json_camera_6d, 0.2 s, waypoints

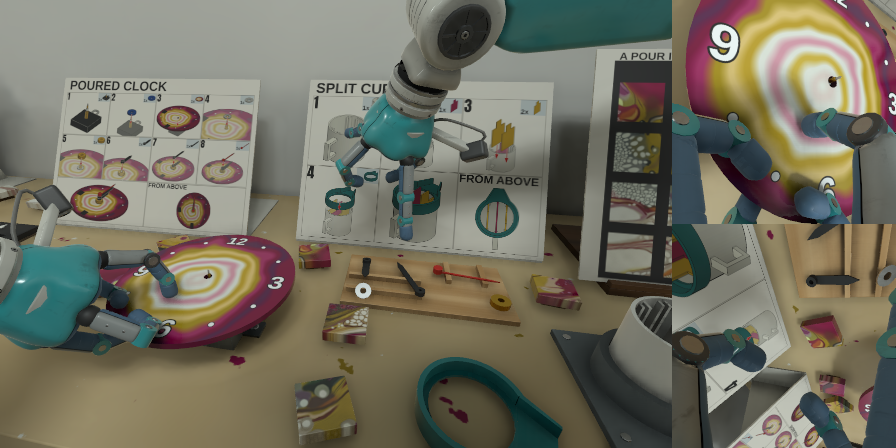R 51 -57 446, -22 58 79, -91 17 -38, 36, tips 0 -25 111, 92 0 112, 0 25 111, -92 0 112. L -188 92 333, 43 40 81, 44 -87 20, 15, tips 0 25 122, 19 0 91, 0 -3 117, -19 0 91. Base. Head -34 27. Camera 1152, 0 -89 -45
{"right": {"position": [0.051, -0.057, 0.446], "rotation": [0.351, 0.800, -0.486, -0.909, 0.168, -0.381], "gripper": 0.036, "thumb": [0.000, -0.025, 0.111], "index": [0.092, 0.000, 0.112], "middle": [0.000, 0.025, 0.111], "ring": [-0.092, 0.000, 0.112]}, "left": {"position": [-0.188, 0.092, 0.333], "rotation": [-0.788, -0.273, 0.552, 0.443, -0.874, 0.200], "gripper": 0.015, "thumb": [0.000, 0.025, 0.122], "index": [0.019, 0.000, 0.091], "middle": [0.000, -0.003, 0.117], "ring": [-0.019, 0.000, 0.091]}, "base": [0.000, 0.000, 0.000], "head": [-0.585, 0.471]}

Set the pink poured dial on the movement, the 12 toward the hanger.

{"right": {"position": [0.051, -0.058, 0.446], "rotation": [0.351, 0.800, -0.486, -0.909, 0.168, -0.381], "gripper": 0.035, "thumb": [0.000, -0.025, 0.111], "index": [0.096, 0.000, 0.108], "middle": [0.000, 0.024, 0.111], "ring": [-0.095, 0.000, 0.109]}, "left": {"position": [-0.188, 0.099, 0.337], "rotation": [-0.788, -0.269, 0.554, 0.436, -0.879, 0.192], "gripper": 0.000, "thumb": [0.000, 0.025, 0.121], "index": [0.019, 0.000, 0.092], "middle": [0.000, 0.012, 0.104], "ring": [-0.019, 0.000, 0.092]}, "base": [0.000, 0.000, 0.001], "head": [-0.584, 0.471]}
